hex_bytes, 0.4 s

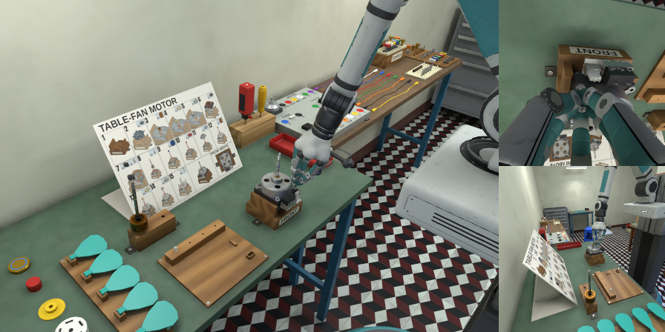R 165 639 875, -29 96 -2, -96 -29 -4, 0, tips 0 -8 147, 7 -3 149, 4 6 147, -5 4 150, -7 -2 147. Base. Camera 761, 2 57 82, 100 -4 0

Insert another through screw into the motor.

7FC7EF817800800800FFF800800800800800800800800800800800800800800800800800800
